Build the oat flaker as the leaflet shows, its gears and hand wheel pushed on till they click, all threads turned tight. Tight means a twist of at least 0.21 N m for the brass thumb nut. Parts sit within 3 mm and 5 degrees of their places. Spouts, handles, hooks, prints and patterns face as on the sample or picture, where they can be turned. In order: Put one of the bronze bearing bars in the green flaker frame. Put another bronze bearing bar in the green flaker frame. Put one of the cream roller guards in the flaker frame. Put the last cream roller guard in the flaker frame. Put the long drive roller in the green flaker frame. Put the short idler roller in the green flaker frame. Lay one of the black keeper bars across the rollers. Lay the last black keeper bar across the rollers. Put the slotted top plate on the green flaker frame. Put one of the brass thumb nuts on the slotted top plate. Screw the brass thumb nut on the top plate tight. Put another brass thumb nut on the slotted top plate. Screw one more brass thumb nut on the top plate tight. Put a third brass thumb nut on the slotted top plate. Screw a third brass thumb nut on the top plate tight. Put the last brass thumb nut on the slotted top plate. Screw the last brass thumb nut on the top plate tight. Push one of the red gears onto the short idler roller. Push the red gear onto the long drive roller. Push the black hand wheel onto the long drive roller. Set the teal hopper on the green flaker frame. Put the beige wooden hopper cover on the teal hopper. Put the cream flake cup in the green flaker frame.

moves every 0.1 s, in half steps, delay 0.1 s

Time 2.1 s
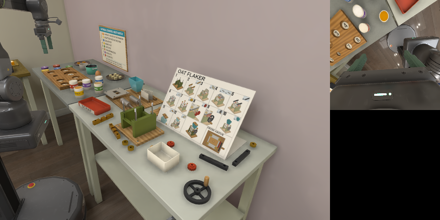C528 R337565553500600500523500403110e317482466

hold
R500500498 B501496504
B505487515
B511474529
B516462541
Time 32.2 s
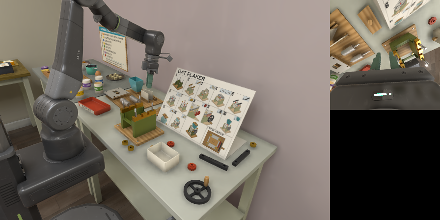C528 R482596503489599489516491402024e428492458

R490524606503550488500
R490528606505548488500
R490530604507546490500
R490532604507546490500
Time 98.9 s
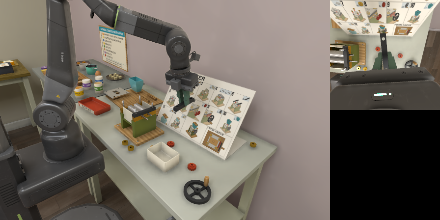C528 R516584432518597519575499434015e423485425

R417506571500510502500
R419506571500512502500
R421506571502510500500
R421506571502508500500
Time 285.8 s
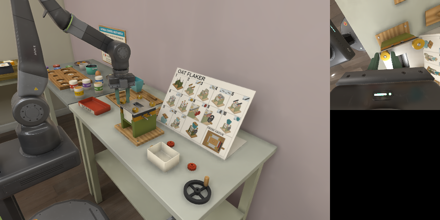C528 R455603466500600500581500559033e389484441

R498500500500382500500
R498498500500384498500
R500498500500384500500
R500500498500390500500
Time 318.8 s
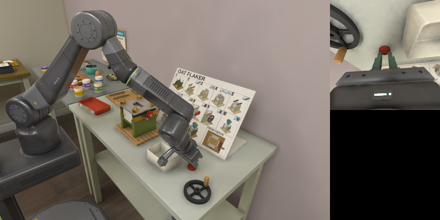C528 R531636402538587532436500577017e450516411

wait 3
R496486500
R496472502504500502500
R492452505513504509500
R485438513525506518500
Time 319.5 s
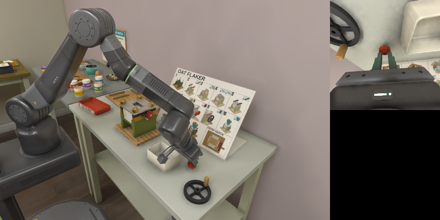C528 R530630403536586535437494578017e447514411

R470430524536508528500
R456434537546510535500
R445446545550510539500
R437460546549508543500
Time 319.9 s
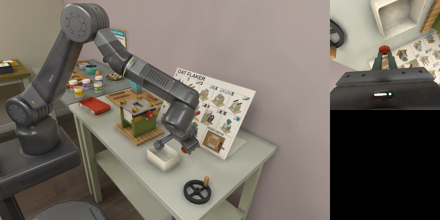C528 R522616410519578560450456574017e444512408

R435472546547506545500
R435478548547506547500
R435482548545504547500
R433486548545504549500
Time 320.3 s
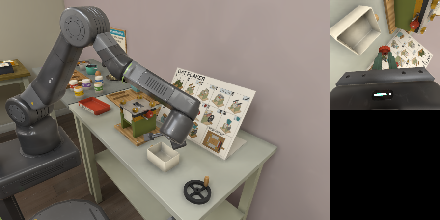C528 R508611420499556583475420554017e446515404

R431488550543502551500
R429492550541498549500
R431494550537496542500
R435496546530496538500
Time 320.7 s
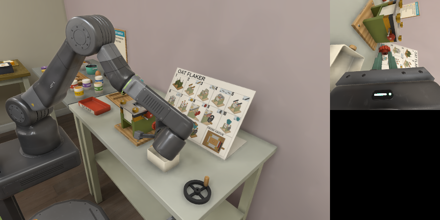C528 R493609431484525596507404526017e451520402

R452498533520498525500
R469498520511498513500
R483498509504498506500
hold
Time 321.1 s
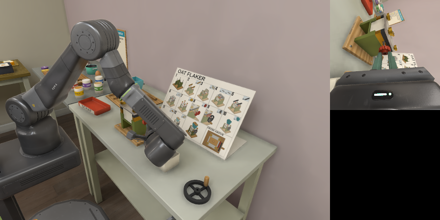C528 R486609436480513597520403517017e452522402

hold
hold
hold
R498500502
hold
R498500502
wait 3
R502500502
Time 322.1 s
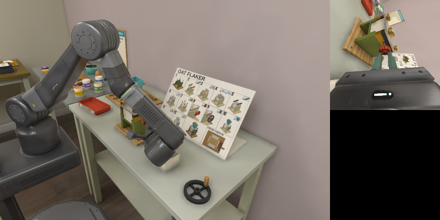C528 R486609436480513597520404517017e452522402

R504502506
R504504508
R504502506
R506502506
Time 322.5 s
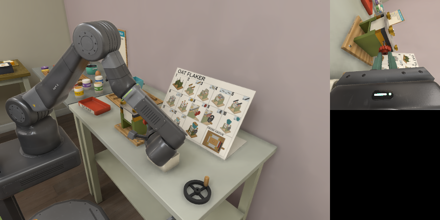C528 R487610437480513597520403517017e453523403

R504502508
R504502508
R504502508
R502504508
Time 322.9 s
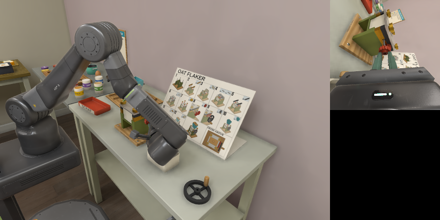C528 R489611439480513597520403517017e454524404

R501502510
R499500510
R495500510
R492500507
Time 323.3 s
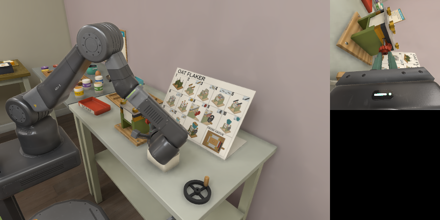C528 R489611441480513597520404517017e455524405

R492498507
R492498507
R491500509
R491500509
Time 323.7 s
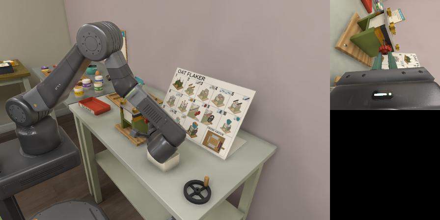C528 R487612443480513597520404517017e454523406

R492498507
R492498507
R492498507
R494498506
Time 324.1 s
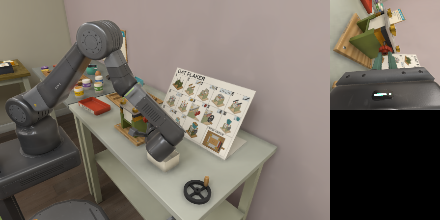C528 R486612444480513597520404517017e454522407

R496496502
R496498502
hold
R496500502
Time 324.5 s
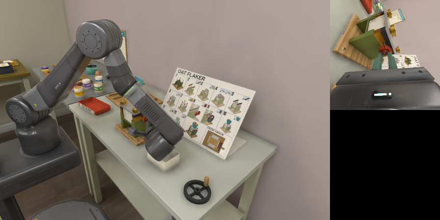C528 R486611445480513597520403517017e454522407

R496500502
hold
R498500502
R498498504
hold
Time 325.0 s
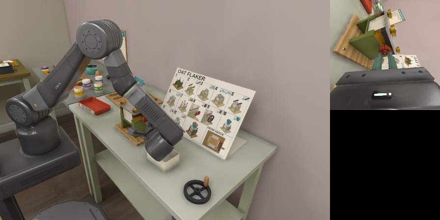C528 R486611445480512597520403517017e454522407

hold
R496498502
R494498504
R492498507
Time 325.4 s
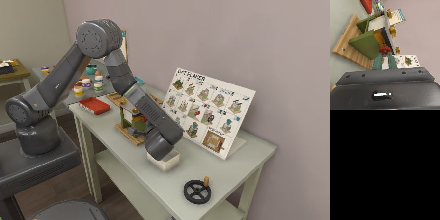C528 R485611445480513597520404517017e454522407

R492498507
R492498507
R492500507
R492500507
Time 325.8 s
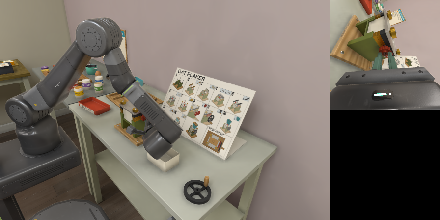C528 R484611447480513597520404517017e453521408

R492500507
R492500507
R494498506
hold
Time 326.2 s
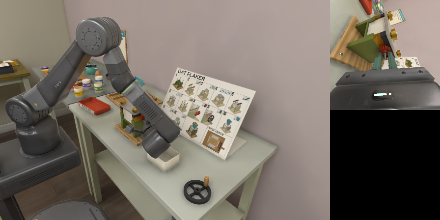C528 R483611448480513597520403517017e453521409

hold
R498500500
R500500496
hold
hold
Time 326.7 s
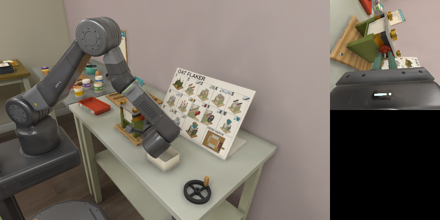C528 R483611448480513597520403517017e453521409

hold
R498500500500500500510
R498500502
hold
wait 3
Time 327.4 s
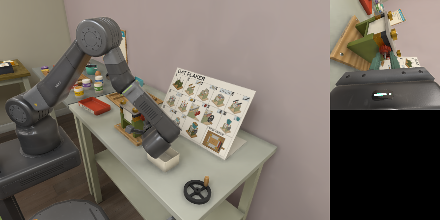C528 R483612448480513597520404517027e453521409

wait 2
R505498490500500498500
R515496477500500496540
R527492456497498486540
R536486436492496473540
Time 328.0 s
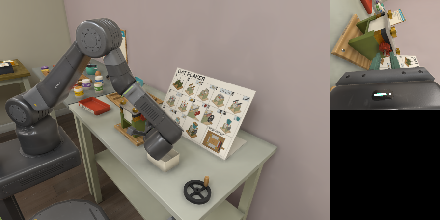C528 R487611443480515597515403518027e453522406

R543480422486494461540
R547480415485492451540
R547484413483488445540
R549488413482484441535
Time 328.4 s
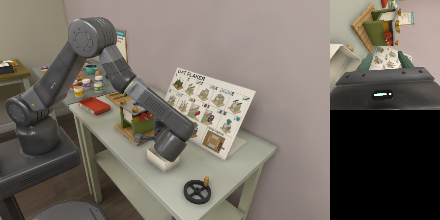C528 R497607424482532593479406528095e450520401

R549492415480480441500
R547496417477476443500
R547504419477474445500
R547510421477472445500
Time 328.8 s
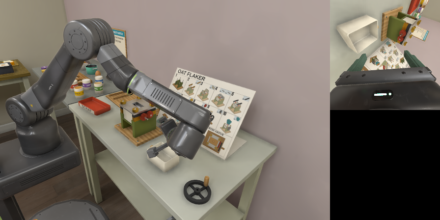C528 R508607405485554583437431534110e450522397

R547516421477468447500
R547522419477466449500
R549532415475464450500
R549540415475462454500
